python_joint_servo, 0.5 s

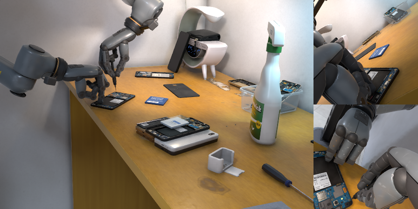R joints 59 25 -65 53 101 -91 -117, 545 -106 71, 1 0 -100, -86 50 0, 0, tips 17 38 123, 24 53 124, 6 56 124, -14 43 56. L joints 10 1 -66 65 -66 -46 97, 464 -154 16, 46 -13 -88, -85 23 -48, 0, tips 23 -44 81, 23 -38 119, 6 -44 75, -13 -40 67. Torso joints 722. Base. Camera -174 -1048 377, 65 68 -32, 73 -68 4
right.servo_j([1.025, 0.439, -1.130, 0.928, 1.762, -1.589, -2.037])
right.gripper.move(0.000)
right.move_thumb(0.017, 0.038, 0.123)
right.move_index(0.024, 0.053, 0.124)
right.move_middle(0.006, 0.056, 0.124)
right.move_ring(-0.014, 0.043, 0.056)
left.servo_j([0.181, 0.020, -1.150, 1.142, -1.155, -0.794, 1.696])
left.gripper.move(0.000)
left.move_thumb(0.023, -0.044, 0.081)
left.move_index(0.023, -0.038, 0.119)
left.move_middle(0.006, -0.044, 0.075)
left.move_ring(-0.013, -0.040, 0.067)
torso.move(0.722)
base.move(0.000, 0.000, 0.000)

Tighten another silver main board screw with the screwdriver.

right.servo_j([1.021, 0.414, -1.133, 0.893, 1.754, -1.581, -2.052])
right.move_thumb(0.018, 0.060, 0.114)
right.move_index(0.024, 0.047, 0.122)
right.move_middle(0.006, 0.039, 0.114)
left.servo_j([0.187, 0.016, -1.152, 1.117, -1.158, -0.792, 1.708])
left.move_thumb(0.023, -0.044, 0.080)
left.move_index(0.023, -0.035, 0.118)
left.move_middle(0.006, -0.044, 0.076)
